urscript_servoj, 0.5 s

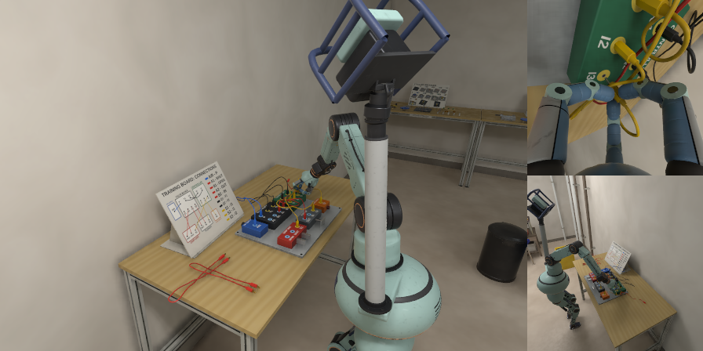R joints 52 48 88 76 31 -110, 485 -473 902, 62 -10 -78, 78 -6 62, 9, tips 0 -10 132, 12 7 133, -13 5 133. Torso joints 290. Base. Camera -208 976 1661, 49 -78 -39, -85 -53 0
servoj([0.9030, 0.8331, 1.5358, 1.3327, 0.5331, -1.9198])
rq_move(239)
set_thumb([0.000, -0.010, 0.132])
set_index([0.012, 0.007, 0.133])
set_middle([-0.013, 0.005, 0.133])
set_torso([0.290])
set_base([0.000, 0.000, 0.0000])

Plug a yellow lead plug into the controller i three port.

servoj([0.9037, 0.8417, 1.5293, 1.3362, 0.5315, -1.9257])
rq_move(255)
set_thumb([0.000, -0.011, 0.133])
set_index([0.009, 0.006, 0.131])
set_middle([-0.009, 0.005, 0.132])
